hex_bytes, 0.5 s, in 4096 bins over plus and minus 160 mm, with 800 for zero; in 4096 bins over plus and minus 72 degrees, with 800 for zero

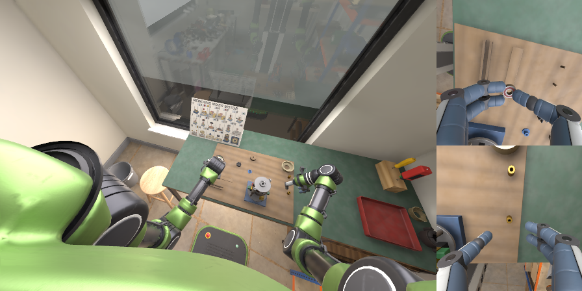R 440 837 275, 4 100 0, 98 -4 -17, 55, tips 0 -37 146, 12 34 147, -12 36 147. L 0 851 384, 0 100 0, 17 0 99, 10, tips 0 13 129, 12 -14 131, -12 -13 131. Base. Camera 947, 0 82 57, 100 0 0

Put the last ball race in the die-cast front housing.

800800800800800800D118008A17EE8007887F48007787F43A06D24D87E180B800FFF800800800800800800800800800800800800
